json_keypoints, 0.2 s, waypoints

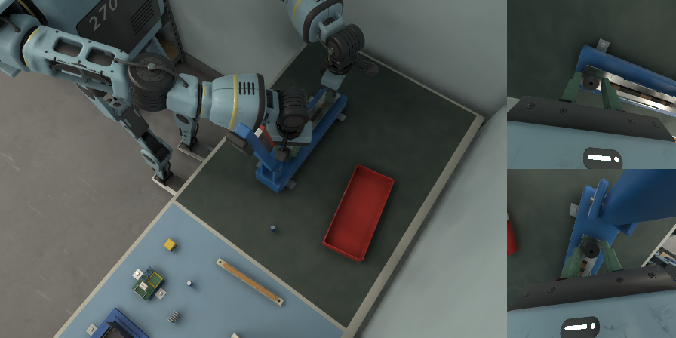R 582 -24 89, -1 -6 -100, -87 -49 3, 37. L 600 211 87, 1 0 -100, 5 -100 0, 37. Base. Camera 778 -431 1055, -23 30 -92, 84 53 -4
{"right": {"points": [582.9, -17.0, 209.0, 607.0, -9.8, 88.3, 557.1, -37.6, 90.2]}, "left": {"points": [599.8, 210.9, 206.6, 601.9, 182.3, 86.6, 599.0, 239.4, 86.5]}, "base": [0.0, 0.0, 0.000]}

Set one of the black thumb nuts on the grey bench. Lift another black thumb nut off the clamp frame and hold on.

{"right": {"points": [582.5, -17.4, 209.0, 611.3, -23.4, 89.2, 554.1, -25.0, 89.2]}, "left": {"points": [600.4, 211.4, 206.5, 589.1, 185.1, 86.5, 612.8, 237.1, 86.5]}, "base": [0.0, 0.6, 0.000]}
